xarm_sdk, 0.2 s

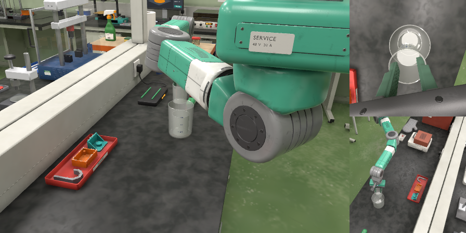R 626 298 220, 12 4 -99, 34 -94 1, 31. Camera -482 41 642, 87 22 -44, 25 -97 2
arm.set_servo_cartesian([626.3, 297.7, 220.3, 179.6, -7.1, 20.0])
arm.set_gripper_position(240)

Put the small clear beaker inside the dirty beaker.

arm.set_servo_cartesian([641.3, 295.6, 220.0, 180.0, -7.7, 20.0])
arm.set_gripper_position(283)
